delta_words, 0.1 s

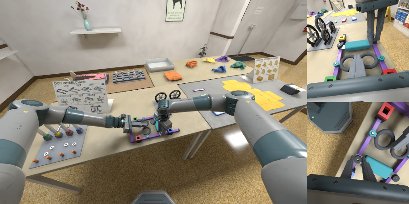R 59 668 397, 0 100 0, -57 0 82, 27. L -66 667 452, 85 48 22, 26 0 -97, 0. Base. Head 0 43. Camera 710, 0 68 73, 100 0 0

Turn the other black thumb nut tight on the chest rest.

R left 1 tipnear 1 cw 36 close 27 L left 1 down 6 tipleft 1 B500500500
